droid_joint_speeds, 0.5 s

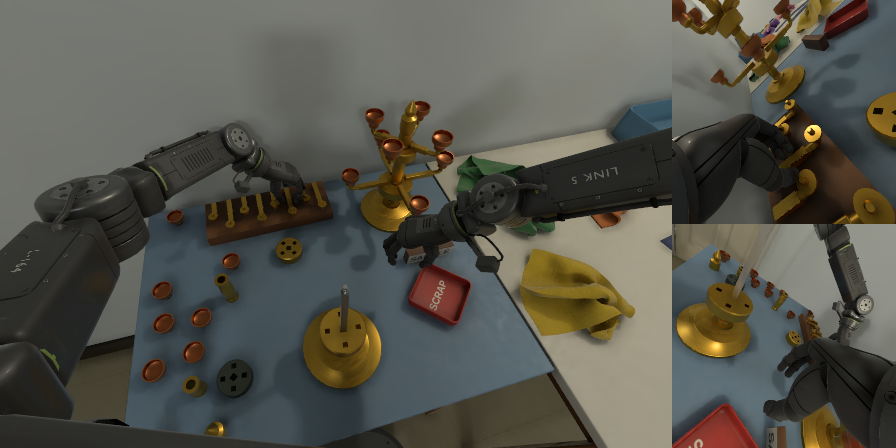R joints 114 35 -147 112 -34 13 117, 434 -100 122, -1 0 -100, 15 99 0, 40, tips 13 13 104, 20 66 106, 5 66 105, -9 34 56, -18 33 50. L joints 68 27 -86 44 116 -52 -69, 632 167 45, 0 0 -100, -36 93 0, 18, tips 12 -24 104, 20 -54 105, 5 -54 105, -9 -33 56, -18 -33 50. Torso joints 766. Base. Head 5 53. Camera 129 7 627, 60 5 -80, 9 -100 0

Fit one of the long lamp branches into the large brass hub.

[0.00, 0.00, 0.00, 0.00, 0.00, 0.00, 0.00, 0.51, 0.000, 0.000, 0.000, 0.000, 0.000, 0.000, 0.000, 0.000, 0.000, 0.000, 0.000, 0.000, 0.000, 0.000, 0.000, 0.00, 0.00, 0.00, -0.01, 0.00, 0.00, -0.01, 0.89, 0.000, -0.009, 0.001, 0.000, 0.007, 0.000, 0.000, 0.009, 0.001, 0.000, 0.000, 0.000, 0.000, 0.000, 0.000, 0.000, 0.000, 0.000, 0.000, 0.00, 0.00]
